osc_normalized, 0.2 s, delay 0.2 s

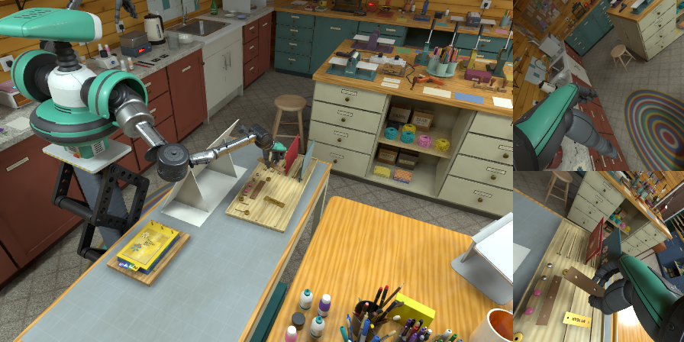R 330 -634 165, 0 0 -100, 98 -18 0, 21, tips 15 27 125, 23 64 125, 6 63 125, -10 42 56, -22 42 51. L 503 222 587, 0 1 -100, -100 0 0, 96, tips 15 12 123, 21 -106 124, 4 -106 125, -13 -107 122, -28 -104 102. Base. Camera -673 -1091 977, 70 37 -61, 47 -88 1

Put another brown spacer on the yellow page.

[0.000, 0.000, 0.000, 0.000, 0.000, 0.000, 0.86, 0.000, 0.000, 0.000, 0.000, 0.000, 0.000, 0.000, 0.000, 0.000, 0.000, 0.000, 0.000, 0.000, 0.000, 0.000, 0.001, 0.002, -0.001, 0.000, 0.000, 0.000, -1.00, 0.000, 0.000, 0.000, 0.000, 0.000, 0.000, 0.000, 0.000, 0.000, 0.000, 0.000, 0.000, 0.000, 0.000, 0.000, 0.177, 0.194, -0.167]
